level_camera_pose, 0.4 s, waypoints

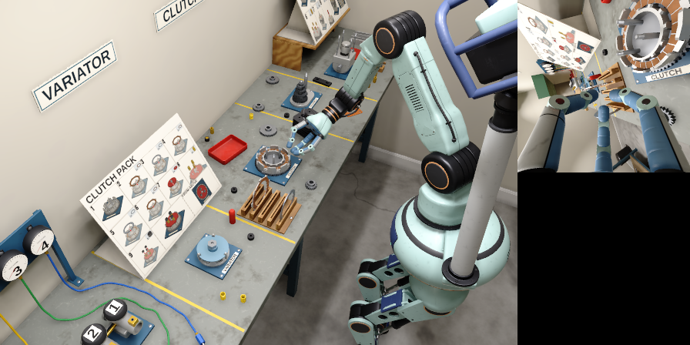R 121 978 1094, -73 49 -47, 65 72 -26, 20, tips 0 -18 147, 16 9 146, -16 9 147. Base. Camera 1111, 0 71 71, 100 0 0
R530745523427549453565572474020t500500500i500500500m500500500 B500500500

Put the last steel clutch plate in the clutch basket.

R532744497459568440588514455020i500501500m499500501
